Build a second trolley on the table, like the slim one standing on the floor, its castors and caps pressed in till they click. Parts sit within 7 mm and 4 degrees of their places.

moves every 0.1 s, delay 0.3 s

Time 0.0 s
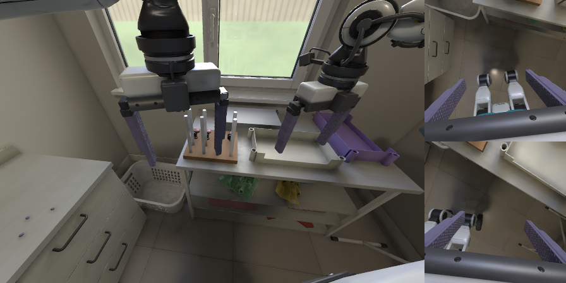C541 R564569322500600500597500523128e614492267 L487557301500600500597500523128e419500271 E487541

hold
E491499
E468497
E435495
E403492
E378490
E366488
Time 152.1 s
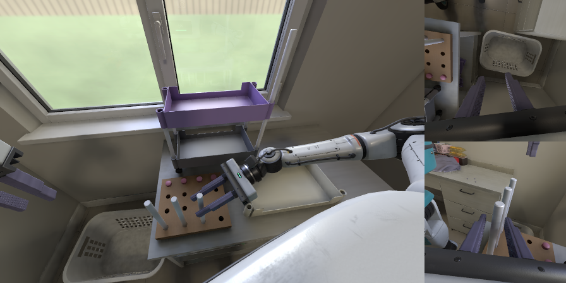C544 R487609290415536463460500592039e611552302 L396585285498600509410502457044e371531210 E475544

hold
hold
hold
hold
R500485500
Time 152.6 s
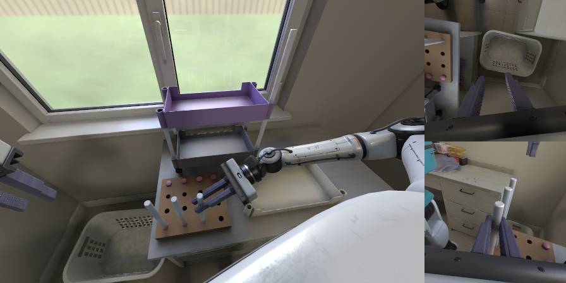C544 R487609290414536463460500592016e611552302 L396585285498600509410502457044e371531210 E475544

R500469500
R501459501
R502454503500501500500
R504451508499502500500
R506450512499503500500
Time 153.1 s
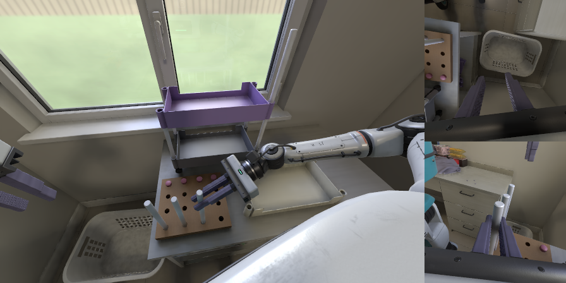C544 R487603290415537463460500592015e613549301 L396585285498600509410502457044e371531210 E475544

R508451518500505500500
R511454523500507500500
R514456526499508499500
R515458530499508499500
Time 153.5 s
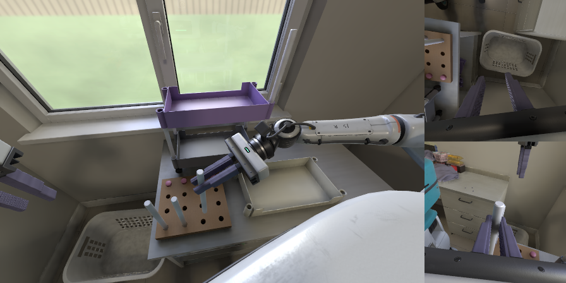C544 R489582294414537466463501593015e618541296 L396585285498600509410502457044e371531210 E475544

R516460532499509499500
R517462534499510499500
R518463535500510499500
R518463535500509499500
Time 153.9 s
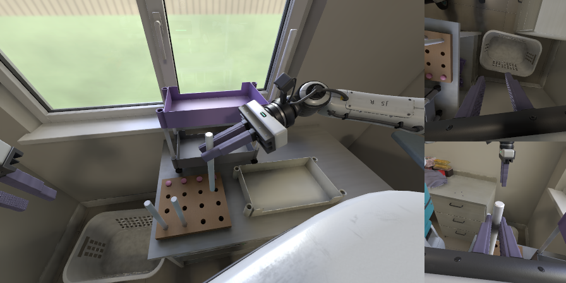C544 R495562305411539476475501597015e623537289 L396585285498600509410502457044e371531210 E475544

R519463535500510499500
R519463535500510499500
R519464535501509499500
R519465536501509499500
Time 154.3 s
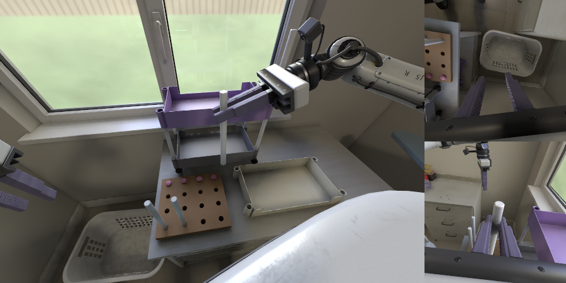C544 R503545321409541489489503599015e624536287 L396585285498600509410502457044e371531210 E475544

R519466538500510500500
R519467539501510500500
R519469541501509500500
R519471542501509500500
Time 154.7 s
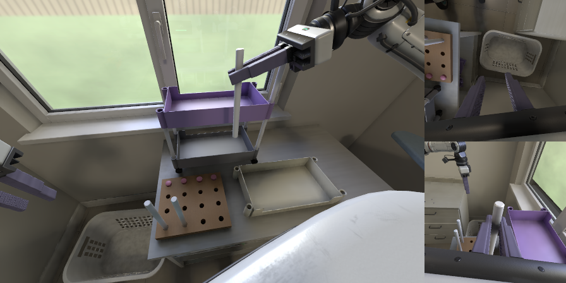C544 R512529336410543502503502600015e623534289 L396585285498600509410502457044e371531210 E475544

R519474544501510500500e488487513
R520476546501510501500
R520478547501510501500
R519481548501510501500
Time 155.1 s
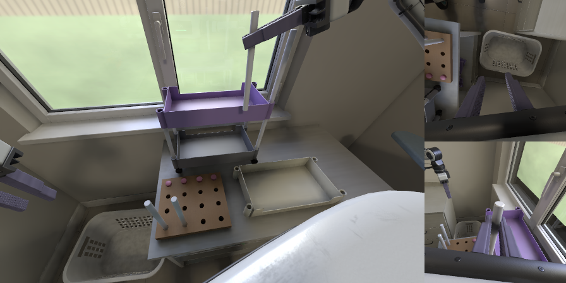C544 R521515354411543515517502599015e618531296 L396585285498600509410502457044e371531210 E475544

R519483550502511501500
R519485551502512501500
R519488551502513502500
R519491552502513502500
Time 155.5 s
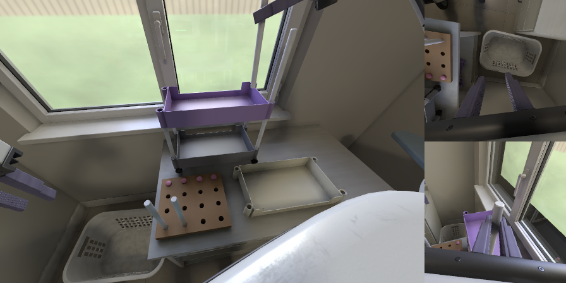C544 R530506374413542528531501595015e611525302 L396585285498600509410502457044e371531210 E475544

R520497553502513502500
R518504550502513502500
R514513538501510502500
R509519523501506501500
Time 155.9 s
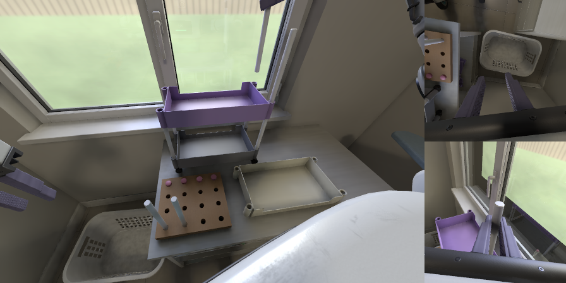C544 R537501394418539542545500589015e603519308 L396585285498600509410502457044e371531210 E475544

R504514511501503500500
hold
hold
hold
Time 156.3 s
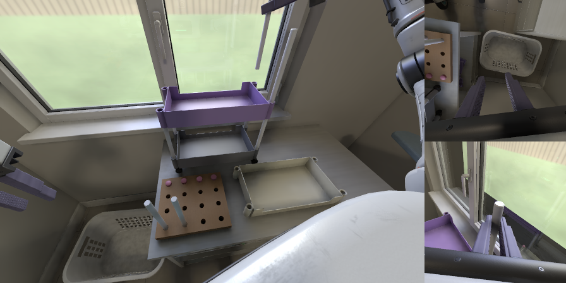C544 R545505413425536555559501581015e598519312 L396585285498600509410502457044e371531210 E475544

R500520500
R500538500
R501534500
R500520500
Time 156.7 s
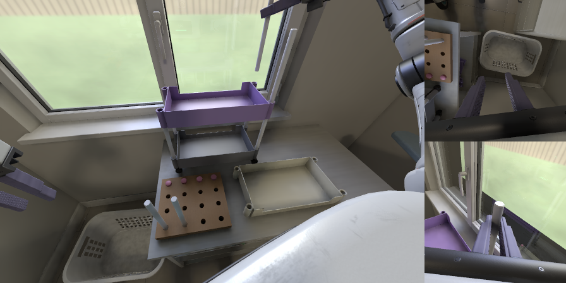C544 R545506414425536556560500580015e598520312 L396585285498600509410502457044e371531210 E475544

R499515499
R499516499
R501517500
R501515500
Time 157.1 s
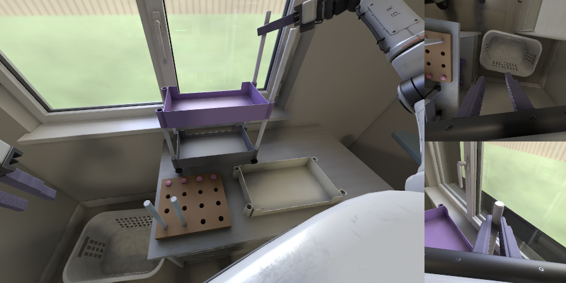C544 R545518414425536556560500580015e604527309 L396585285498600509410502457044e371531210 E475544

R500509500
hold
hold
hold
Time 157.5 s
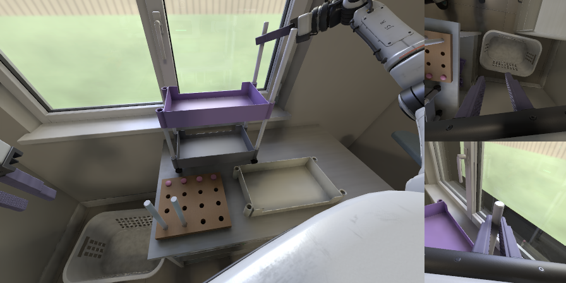C544 R545526414425536556560500580015e606531308 L396585285498600509410502457044e371531210 E475544

hold
hold
R500503501499501500524
hold
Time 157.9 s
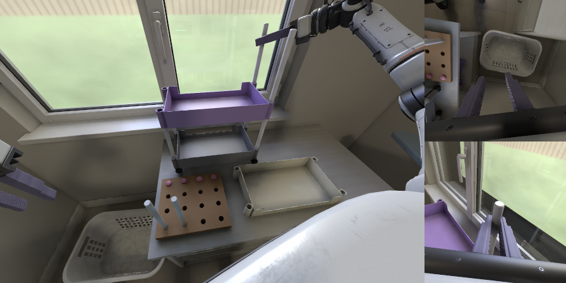C544 R545526414425536556560500580015e607531308 L396585285498600509410502457044e371531210 E475544

R500503500
hold
hold
hold
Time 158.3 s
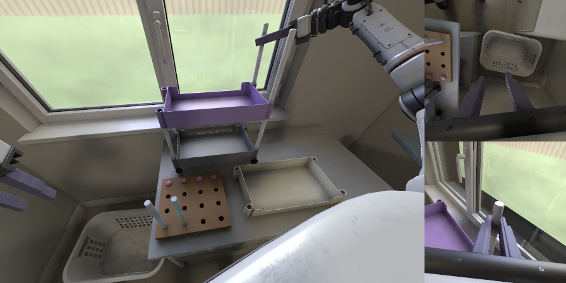C544 R545526414426536556560500580015e607531308 L396585285498600509410502457044e371531210 E475544

R504497497 L506503501498499499496
R514492490 L520512506494498497500
R523488483500500500505 L534520511490498495500
R527487480 L542524513488497493500
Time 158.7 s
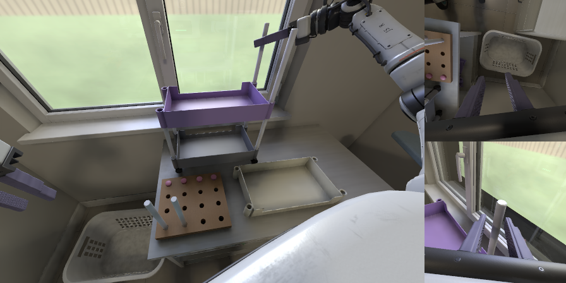C544 R545527414426536556560500580039e607531307 L396585285498600509410502457044e371531210 E475544

R527491477 L545525513488496492500
R525503470500502499500 L545525513487496492500e519511544
R524517465499503498500 L546525513487497492500e522511543
R523526462499503499500 L547525513488497492500
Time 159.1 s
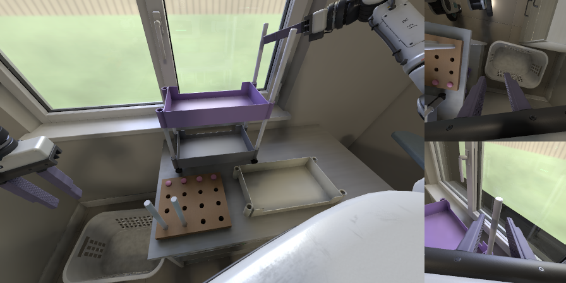C544 R553522407426536556561500579044e612531302 L409592289505600495411502454040e375533224 E475544

R520530462499503499500 L546525513488496492500
R518532462498503499500e523510453 L545524514488496492500
R517533462498502499500e517511454 L545524513488497492500e535520533
R518533463499502499500e513511454 L545524511487497492500e539519531
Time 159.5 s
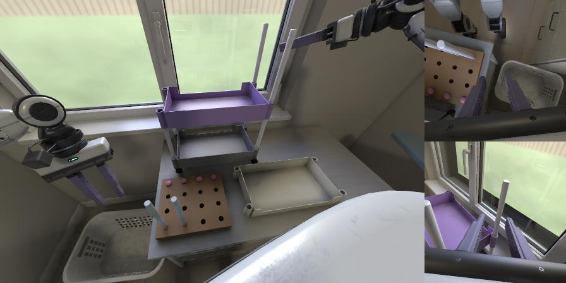C544 R564528393429538560564500577044e625535286 L430604295518595476414503448040e385539243 E475544

R517533463499502499500e510508452 L544523508487496492500
R517535463498502499500e506509453 L542523503486495491500
R515532465498502499500e503509455 L537521497487496492500
R513527470499502499500e500510461 L531519489491497494500
